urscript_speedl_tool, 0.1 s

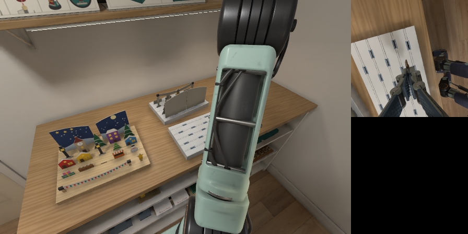R 227 522 534, -1 100 -1, 46 -1 -89, 2. Base. Head -27 43. Camera 637, 0 68 73, 100 0 0

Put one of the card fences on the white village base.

speedl(in_tool([0.126, 0.026, 0.023, 0.00, 0.00, 0.00]), a=5)
rq_move(255)
set_base([0.000, 0.000, 0.00])
set_head([0.00, 0.00])
